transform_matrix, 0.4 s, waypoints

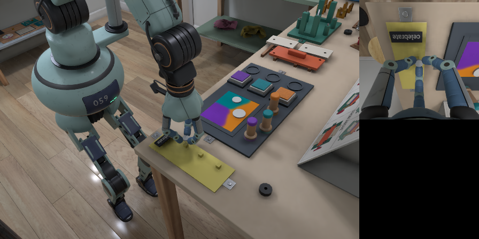R 464 -2 29, 0 0 -100, 47 88 0, 15, tips 0 -15 147, 13 8 146, -13 8 146. Base. Camera 822 -320 541, -55 47 -69, 70 70 -9
matrix: -0.883 0.469 0.002 0.464 0.469 0.883 0.000 -0.002 -0.001 0.001 -1.000 0.029; gripper: 0.015; thumb: 0.000 -0.015 0.147; index: 0.013 0.008 0.146; middle: -0.013 0.008 0.146
base: 0.000 0.000 0.000

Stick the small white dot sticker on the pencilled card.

matrix: -0.883 0.469 0.000 0.463 0.469 0.883 0.001 0.000 0.001 0.001 -1.000 0.036; gripper: 0.000; thumb: 0.000 -0.013 0.146; index: 0.011 0.006 0.146; middle: -0.011 0.006 0.145
